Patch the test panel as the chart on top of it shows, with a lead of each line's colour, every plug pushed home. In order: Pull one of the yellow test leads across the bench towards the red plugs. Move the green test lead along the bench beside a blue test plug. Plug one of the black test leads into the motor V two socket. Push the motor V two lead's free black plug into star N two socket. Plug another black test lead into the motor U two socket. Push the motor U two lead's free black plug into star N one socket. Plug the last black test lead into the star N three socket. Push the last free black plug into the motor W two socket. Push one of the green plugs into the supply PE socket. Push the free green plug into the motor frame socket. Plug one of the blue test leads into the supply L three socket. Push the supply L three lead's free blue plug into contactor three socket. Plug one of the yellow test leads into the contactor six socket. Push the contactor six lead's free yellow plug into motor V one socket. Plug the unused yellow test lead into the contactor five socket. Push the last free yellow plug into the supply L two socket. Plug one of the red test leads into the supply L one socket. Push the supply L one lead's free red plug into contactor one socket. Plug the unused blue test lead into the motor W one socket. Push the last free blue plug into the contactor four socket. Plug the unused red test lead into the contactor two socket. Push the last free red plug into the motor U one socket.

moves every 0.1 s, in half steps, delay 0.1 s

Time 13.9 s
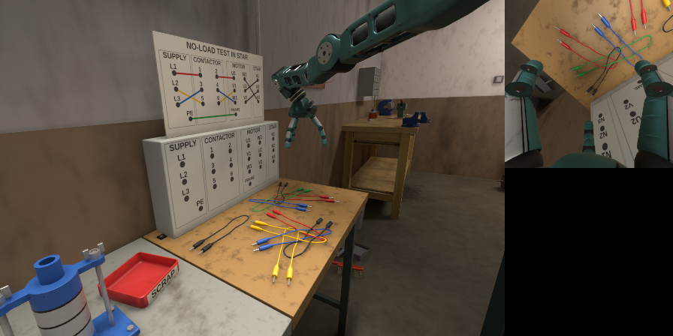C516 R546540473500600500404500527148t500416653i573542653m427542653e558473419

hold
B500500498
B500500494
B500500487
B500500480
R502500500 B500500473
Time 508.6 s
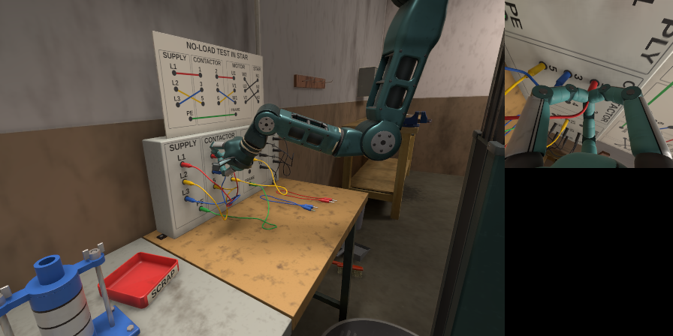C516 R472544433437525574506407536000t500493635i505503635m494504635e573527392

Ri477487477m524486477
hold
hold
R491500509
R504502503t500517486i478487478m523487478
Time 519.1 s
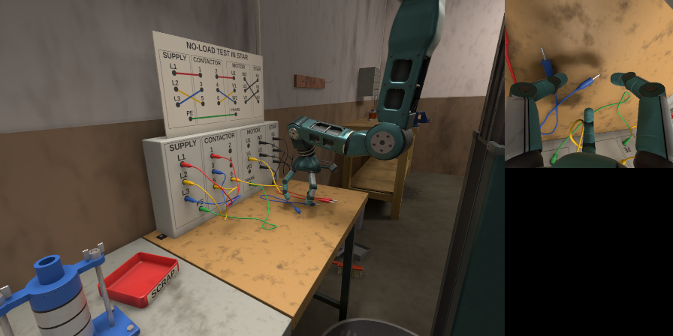C516 R540583439482595475431470434076t500454653i541523652m460523653e584528395

hold
R500500500
hold
hold
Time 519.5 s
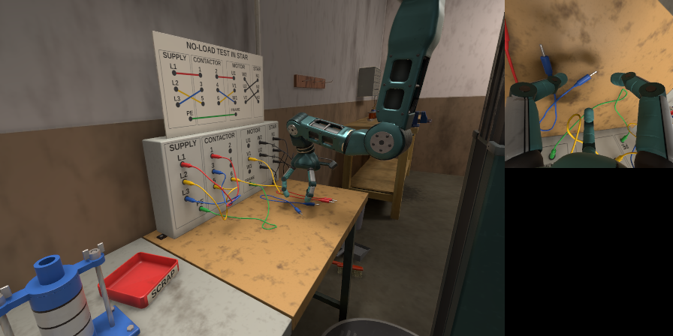C516 R540581439482595475431469434076t500454653i541523652m460523653e584528395

hold
R500498500
R500490500e500490500
R500478500e500476500
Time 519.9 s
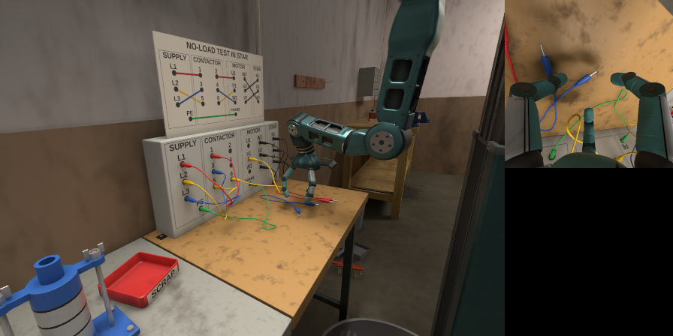C516 R540581439482595475431469434076t500454653i541523652m460523653e584528395

R500470500e500468500
R500476500e500474500
hold
hold
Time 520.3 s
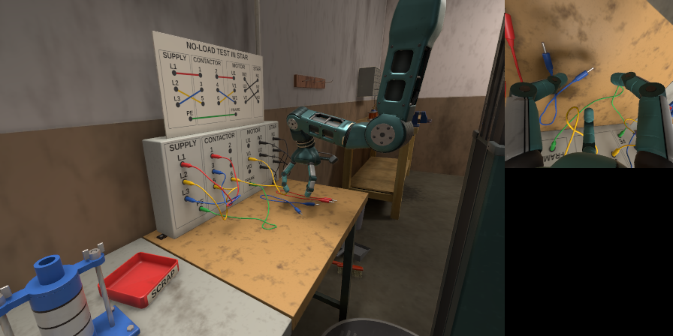C516 R540576439482595475431469434076t500454653i541523652m460523653e584523395

hold
R500500500
hold
R497502504498500498500t500505496i496498497m504498496
R492508515491498491500t500509491i491495490m509495489
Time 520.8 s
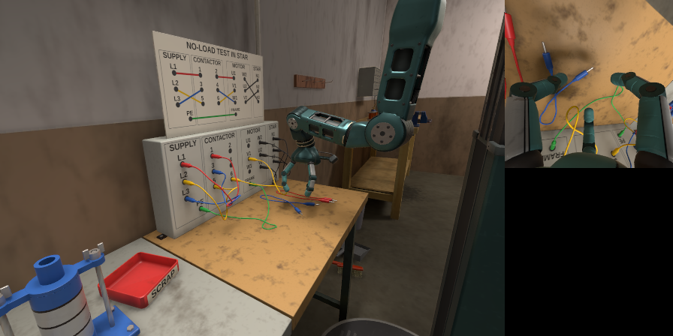C516 R540576439482595475431469434076t500454653i541523652m460523653e584522395

R484514528486496482500t500512486i490494486m511494485
R478520541481492475500t500511488i490494488m510494488
R474520545478492473500t500510493i490494493m509495494
R478516539476494472500t500506497i490494497m509495498
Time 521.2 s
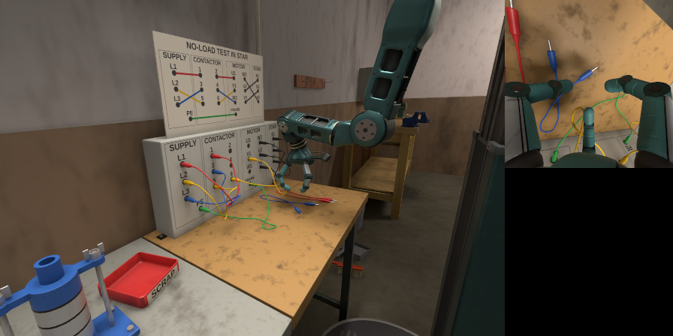C516 R537580445496593464430472435047t500468638i528516638m473516638e570519409

R485512524477496475500i494497499m505497499
R494506511481498479500t500502499i495497499m505497499
R497502504488500486500t500505500i497498500
R500500500t500504500i499500500m501500500
